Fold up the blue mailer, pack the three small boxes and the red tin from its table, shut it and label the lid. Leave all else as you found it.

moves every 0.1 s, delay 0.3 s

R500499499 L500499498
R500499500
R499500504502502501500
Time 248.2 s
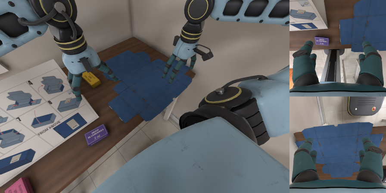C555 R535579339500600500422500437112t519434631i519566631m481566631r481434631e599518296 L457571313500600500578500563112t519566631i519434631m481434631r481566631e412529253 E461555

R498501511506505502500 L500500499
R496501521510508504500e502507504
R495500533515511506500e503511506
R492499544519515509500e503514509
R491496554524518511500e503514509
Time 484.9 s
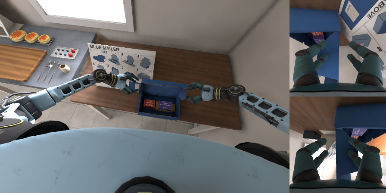C566 R565648324426559532470512406051t518466631i519533631m481535631r481467631e621575243 L486648336579560509499487599051t519534631i519466631m481466631r481534631e395589277 E506566

R481499502i500495500 L524499497t500495500i500505500
R485498501t500504500i500496500m500495500r500504500 L519499496t500496500i500504500m500505500r500495500
R488499501t500505500i500495499m500499500r500505500 L514499497t500499500i500501500m500501500r500499500
R489500502t500503499i500493498m500494499r500506499 L512500497t500496499i500507499m500507499r500493499
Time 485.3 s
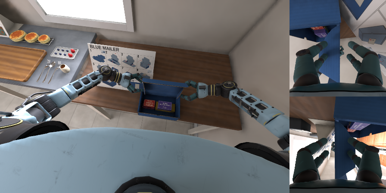C566 R557648326414547521484513402047t518468631i519532631m481534631r481468631e614584249 L494648336587549494514487598047t519532631i519468631m481465632r481532631e405596280 E506566

R489500502t500503499i500493498m500493499r500507498 L510500498t500496499i500507499m500507499r500493499
R490500502t500505500i500492499m500491499r500508499 L510500499t500495499i500509498m500509499r500492498
R490499503t500504500i500494499m500493499r500506499 L509499499t500495500i500507499m500507500r500493499
R491499503t500504499i500494499m500493499r500506499 L509499500t500495500i500506499m500506499r500495499
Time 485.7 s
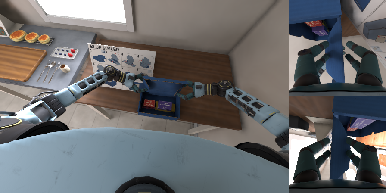C566 R552648327414546520484513402035t518474630i519525631m481529630r481474631e614585251 L500648336588547492516487598038t519527631i519473631m481470631r481528631e408597282 E506566

R491499503t500505499i500494499m500492499r500508498 L508499500m500506499r500495499
R492499502t500505499i500493499m500492499r500509498 L508499500t500495499i500505499m500507499r500494499
R493499501t500506499i500493498m500491498r500510497 L508499500t500495499i500506499m500508499r500492499
R494499501t500506499i500492498m500491498r500511497 L507499500t500494499i500507498m500509498r500492498
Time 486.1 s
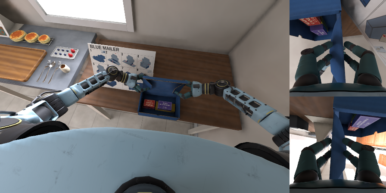C566 R550648328414546520484513402024t518478630i519518629m481522629r481479630e613585252 L503648336588547492516487598024t519522630i519481629m481478630r481520629e410598283 E506566

R495499501t500506499i500492498m500490498r500511497 L505499500t500494499i500508498m500509498r500491498
R496499501t500506499i500491497m500490497r500512497 L504499500t500494498i500509497m500509497r500491497
Rt500506499i500490497m500490497r500512497 L503499500t500494498i500510497m500509497r500491497
R498499499t500503500i500495499m500495499r500507499 Lt500495499i500510497m500510497r500490497
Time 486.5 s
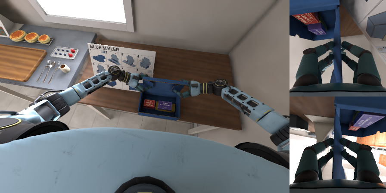C566 R547648329414546520484513402009t518486629i519511628m481515628r481486628e612586253 L506648336588547492516487598012t519515629i519487628m481485629r481514629e412598284 E506566

R499499498t500500501i500498500m500499500r500503500 Lt500498500i500505499m500505499r500495499
R500499497t500498501i500501501m500501501r500501500 L501499499t500501500i500499500m500499500r500501500
R504499496t500499500 L500499498t500502500
R511499494t500501499i500499499m500499499r500501499 L498499498
